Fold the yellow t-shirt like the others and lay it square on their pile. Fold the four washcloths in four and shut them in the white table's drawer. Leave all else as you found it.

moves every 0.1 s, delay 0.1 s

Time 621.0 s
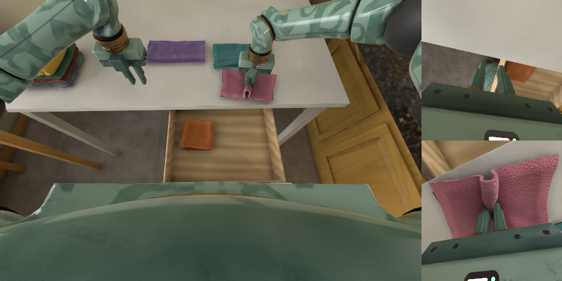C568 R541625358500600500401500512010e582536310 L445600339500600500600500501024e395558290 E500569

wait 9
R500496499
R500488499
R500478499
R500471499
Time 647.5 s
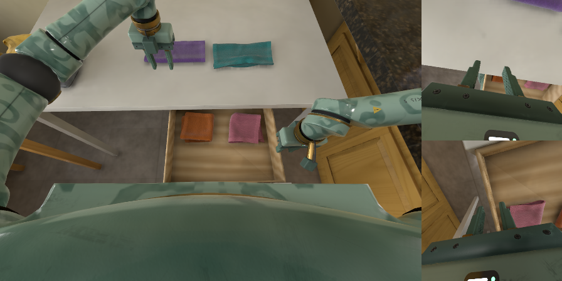C568 R566627291500600501400500498030e628538278 L462602361500600499600499496046e421558305 E500569

R500505498500500500500e501506498 L500500526
R500503498 L500501517501501501500
R500501499 L500500509
hold
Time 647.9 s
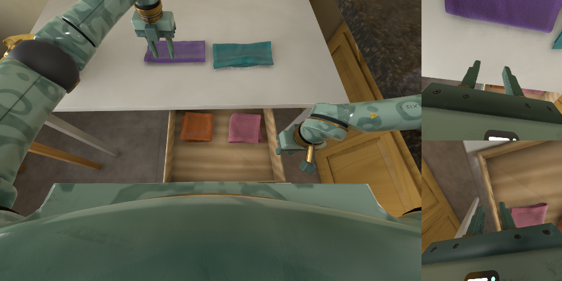C568 R566629290500600500400500498030e628540277 L462602371500600500600500494046e429555307 E500569

hold
L499500499500500500500
hold
R500500500 L500499500
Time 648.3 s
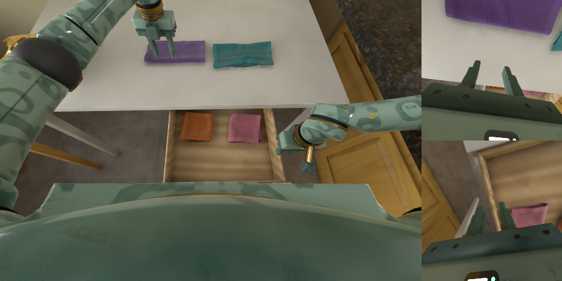C568 R566629290500600500400500498030e628540277 L462602371500600500600500494046e429555308 E500569

R500503500
R500506500
R500510499
R499512499
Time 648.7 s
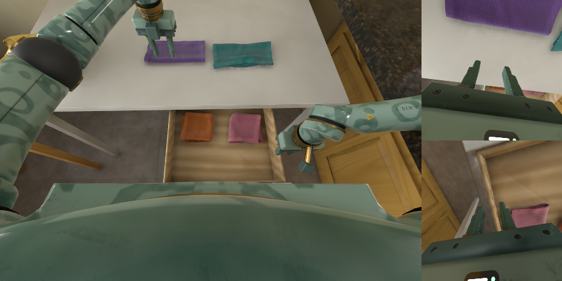C568 R566632290500600501400500498030e628541278 L462602372500600500600500494046e429555308 E500569

R499514499 L500500499
R500514500
R500513499
R500512499
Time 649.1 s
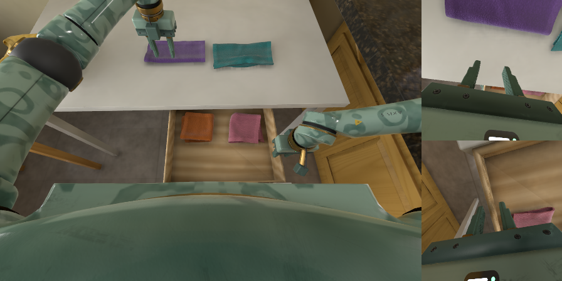C568 R566638290500600500400500498030e626545279 L462602371500600500600500494046e429555308 E500569

R500510499499500500500
R500507500
R500503500
hold
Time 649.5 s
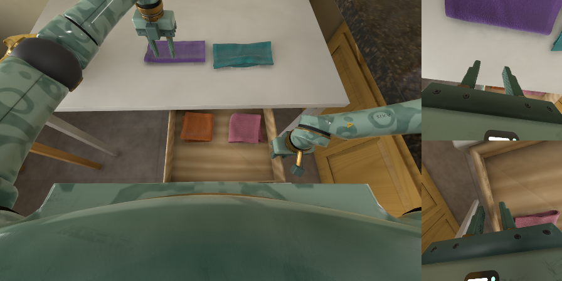C568 R566641290500600499400500498030e625547280 L462602371500600500600500494046e429555307 E500569

hold
R500500500501500500470
hold
hold
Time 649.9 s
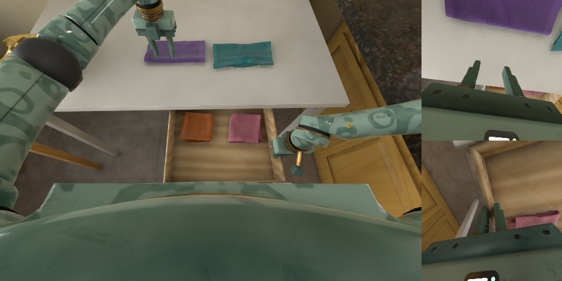C568 R566642290500600500400500499009e625547280 L462602371500600500600500494046e429555308 E500569

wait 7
R497499501
R498499505500500500500
R498500511
R498500517
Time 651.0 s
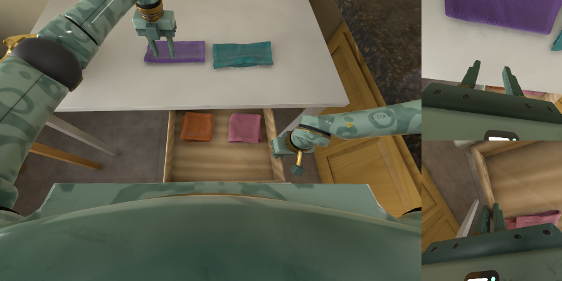C568 R566642292500600500400500499009e625547281 L462602372500600500600500494046e429555308 E500569

R498500520
R498500522
R498500522
R498500522502501500500
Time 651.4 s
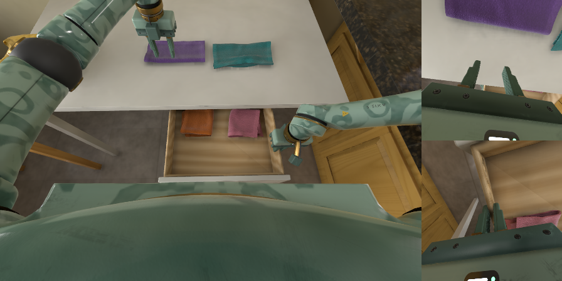C568 R566641299500600498400500499009e623546283 L462602372500600500600500494046e429555308 E500569

R498500522
R498500522
R499500521
R499500521
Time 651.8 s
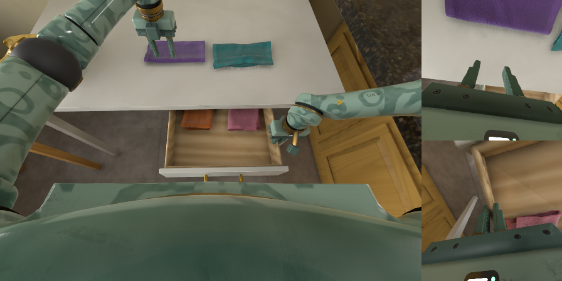C568 R566641306500600498400500499009e621545286 L462602372500600500600500494046e429555308 E500569

R499500522501501500500
R499500522501500500500
R499500521
R499500521
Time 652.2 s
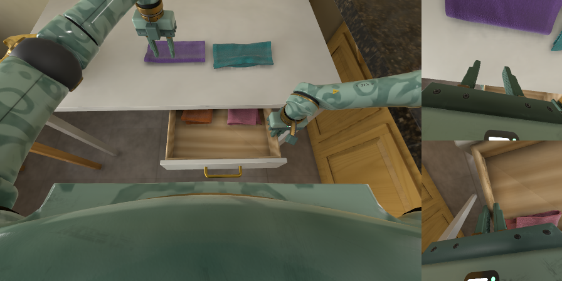C568 R566641313500600498400500499009e619545288 L462602372500600500600500494046e429555308 E500569

R499500519
R499500516
R499500511
R500500507
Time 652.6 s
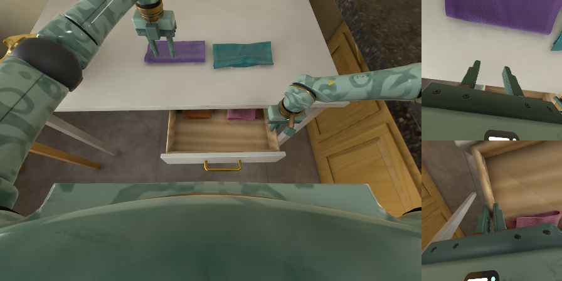C568 R566641318500600497400500499009e617545290 L462602372500600500600500494046e429555308 E500569

hold
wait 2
R500500500500500500500
hold
hold
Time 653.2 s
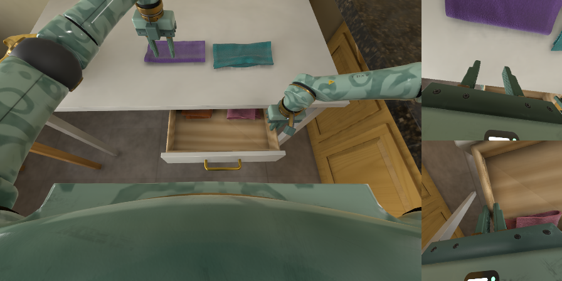C568 R566641318500600498400500499009e617545290 L462602371500600500600500494046e429555308 E500569

hold
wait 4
R500499499500500500521
hold
hold
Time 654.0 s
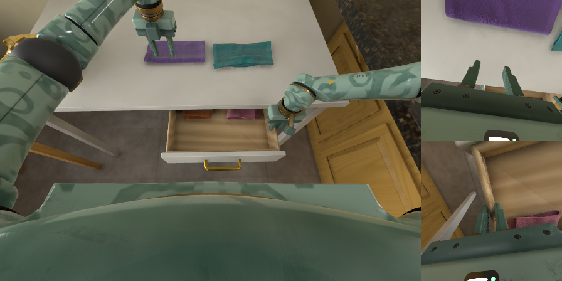C568 R566641318500600497400500499030e617545290 L462602371500600500600500494046e429555307 E500569

R500500500
hold
hold
R500498500500500500520
R500491501502500500500
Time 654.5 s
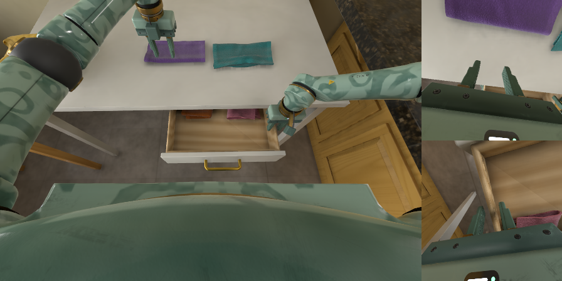C568 R566641318500600497400500499049e617545290 L462602371500600500600500494046e429555308 E500569

R499482503503500500500
R499473502
R499466501502500500500
R497464502
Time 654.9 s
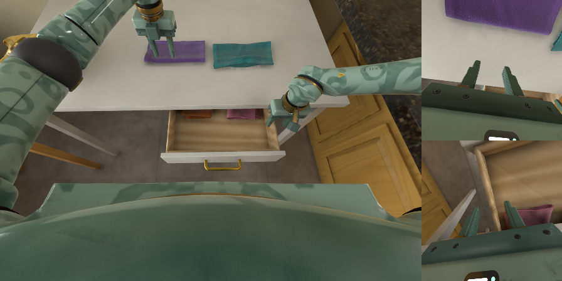C568 R566630319500600501400500499050e620539288 L462602371500600500600500494046e429555307 E500569

R495464505
R491466510
R487469515
R484474520
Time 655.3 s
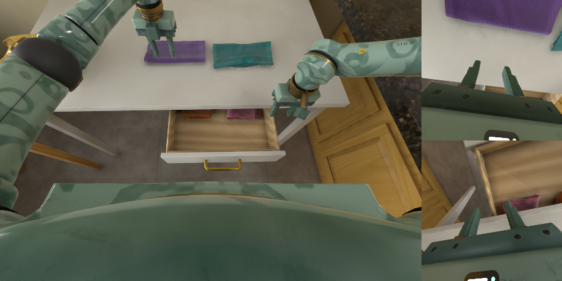C568 R562616323500600502400500499050e619532289 L462602371500600500600500494046e429555308 E500569

R483478524
R482482526
R482484528
R482487530
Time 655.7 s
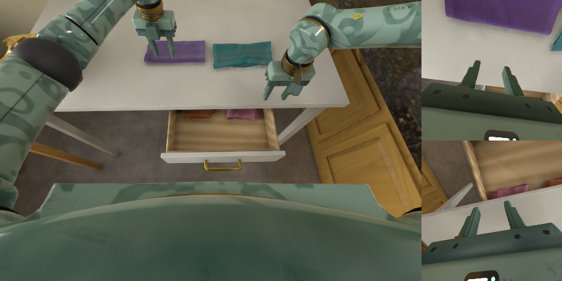C568 R554608334500600501400500499050e611528296 L462602371500600500600500494046e429555308 E500569

R482489531
R483491531500501500500
R484492532
R485493533501502500500
